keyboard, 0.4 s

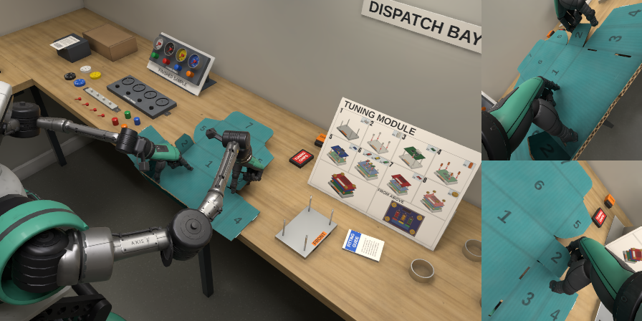R -2 966 926, -18 95 -26, 57 32 75, 41, tips 15 9 124, 14 87 125, 6 43 74, -10 40 66, -22 39 59. L -224 990 1002, 8 99 8, -91 11 -41, 72, tips 15 13 122, 15 -105 124, 6 -43 74, -10 -41 66, -22 -39 60. Base. Camera 1886, 0 68 73, 100 0 0

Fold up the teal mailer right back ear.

R> a14 r15 w12 k1 j1 x2 index 0 -2 0 L> f2 k4 j4 x15 index 0 -1 -1
